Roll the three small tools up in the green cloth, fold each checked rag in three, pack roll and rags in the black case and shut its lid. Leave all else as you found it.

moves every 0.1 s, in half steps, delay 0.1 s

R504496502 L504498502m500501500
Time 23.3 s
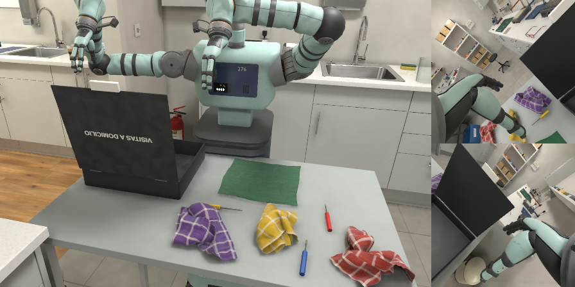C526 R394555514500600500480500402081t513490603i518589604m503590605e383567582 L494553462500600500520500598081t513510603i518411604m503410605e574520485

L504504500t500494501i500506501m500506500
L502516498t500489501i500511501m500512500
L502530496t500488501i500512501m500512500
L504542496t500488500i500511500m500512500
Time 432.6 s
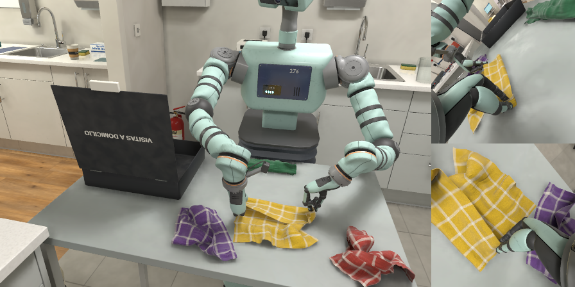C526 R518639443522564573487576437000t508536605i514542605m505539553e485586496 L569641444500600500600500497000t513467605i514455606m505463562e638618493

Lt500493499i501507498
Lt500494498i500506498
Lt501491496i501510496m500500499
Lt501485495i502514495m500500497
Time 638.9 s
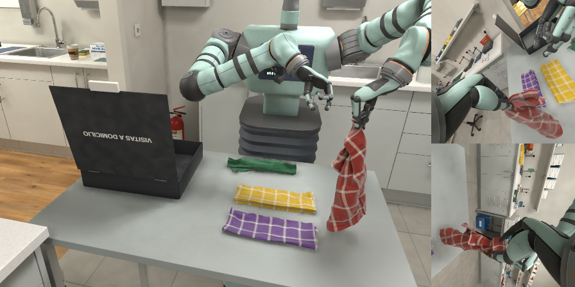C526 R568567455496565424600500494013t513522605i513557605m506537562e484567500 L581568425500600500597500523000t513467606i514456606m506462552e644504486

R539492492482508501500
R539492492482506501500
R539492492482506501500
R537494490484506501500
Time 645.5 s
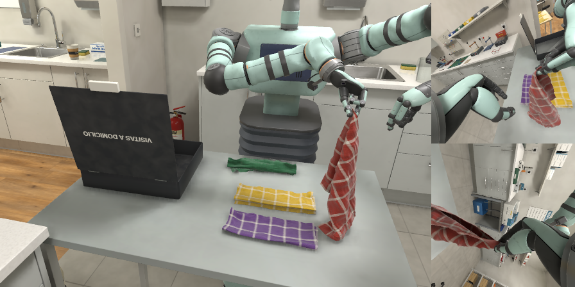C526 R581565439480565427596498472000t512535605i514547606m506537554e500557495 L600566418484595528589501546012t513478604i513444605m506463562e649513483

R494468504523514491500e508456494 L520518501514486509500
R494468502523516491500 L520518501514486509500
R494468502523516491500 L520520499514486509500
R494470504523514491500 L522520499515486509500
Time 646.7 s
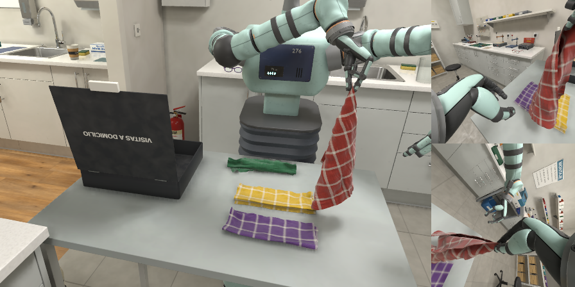C526 R578548440482595474578498438000t512535605i514547606m506537554e507537494 L610583419447572544565502576012t513478604i513444605m506463562e660527484

R492474502515518487500 L503528512511480517500
R492474502515518487500 L505528510511480517500
R492476502515518487500 L505528510513482515500
R492478504513516489500 L503524510511484513500
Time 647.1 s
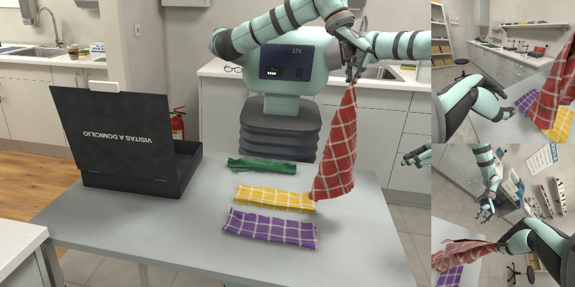C526 R577543440489599488568498427000t512535605i514547606m506537554e508533494 L611590420432561541553501585012t513478604i513444605m506463562e665533486

R494482504511514491500 L501518510509486511500
R494486502508510492500 L502512508506490508500
R496488504504506494500 L502508506504492506500
R498492504
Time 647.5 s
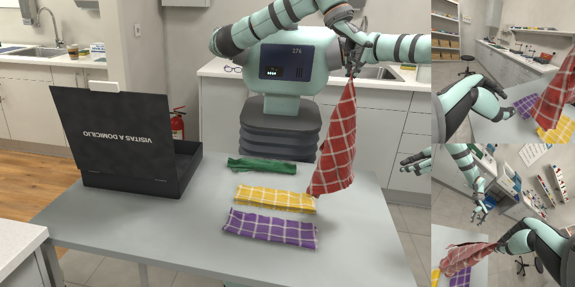C526 R577541440494600495562500422000t512535605i514547606m506537554e508531495 L612593421425553538545500589012t513478604i513444605m506463562e667535487

L498498504
R498498504500500500500
hold
hold
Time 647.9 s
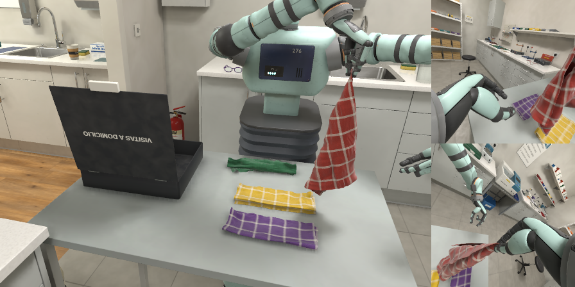C526 R577541440495600495562500422000t512535605i514547606m506537554e508531495 L612594421424553538545500589012t513478604i513444605m506463562e667536487

R498496504
R496496504
hold
hold
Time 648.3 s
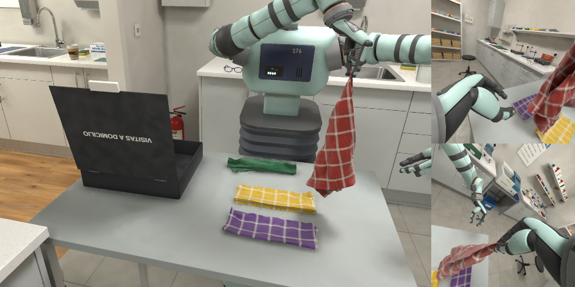C526 R577541440494600495562500422000t512535605i514547606m506537554e508531495 L612594421424553538545500589012t513478604i513444605m506463562e667536487

hold
hold
hold
hold
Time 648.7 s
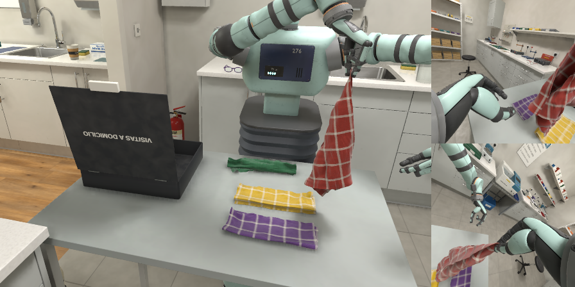C526 R577541440494600495562500422000t512535605i514547606m506537554e508531495 L612594421424553538545500589012t513478604i513444605m506463562e667536487

hold
hold
hold
hold
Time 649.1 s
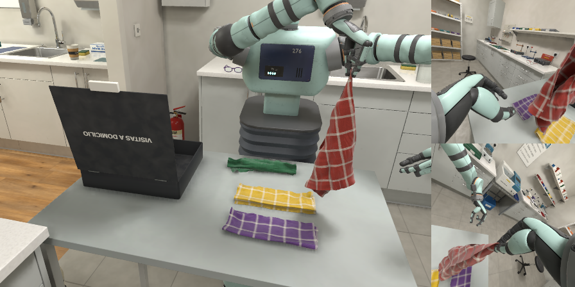C526 R577541440494600495562500422000t512535605i514547606m506537554e508531495 L612593421424553538545500589012t513478604i513444605m506463562e667536487

hold
hold
R492496504500504498500 L494496508500496500500
R486494501500510498500 L489494513500492500500
R482494501500516498500 L483492519500488502500
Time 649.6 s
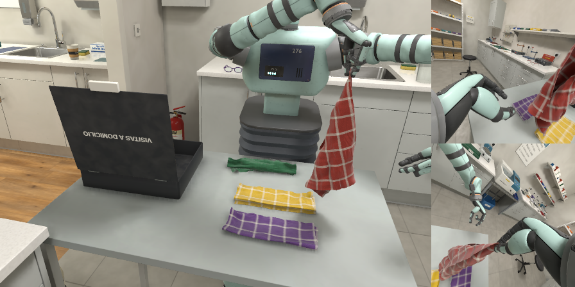C526 R575540440495600496559499419000t512535605i514547606m506537554e507531495 L611593422423553536542500591012t513478604i513444605m506463562e669535489

R478494501502520498500 L479490523500482502500
R470492496502524500500 L474488527500478500500
R464492496500528500500 L470488530500474500500
R464492496500530498500 L468488532500472502500
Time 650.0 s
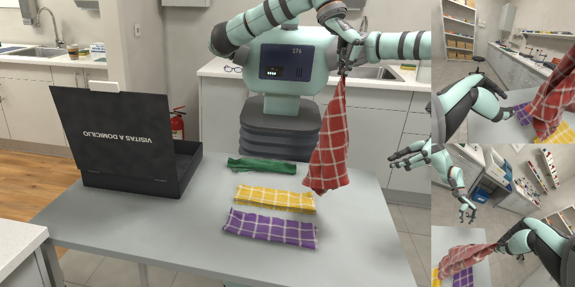C526 R569540439495600497543500410000t512535605i514547606m506537554e503529495 L605592427418552523527500596012t513478604i513444605m506463562e675532495

R464492494500532498500 L468488532500472502500
R464492494500530498500 L468490532500474502500
R466492496500528498500 L468492530500476502500
R470494496500528498500 L468494528500478500500
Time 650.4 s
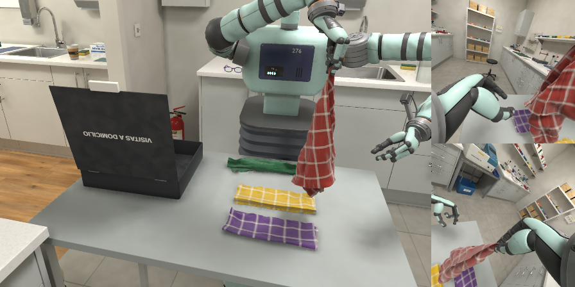C526 R562539437497600499521499402000t512535605i514547606m506537554e500526496 L598590433414551505506500600012t513478604i513444605m506463562e682538503

R472496496500528498500i502488496 L473492524500480500500
R474498496500528498500 L477488521500480502500
R472496498500530500500 L473488520500478502500
R470496498500530500500 L469488520498478502500
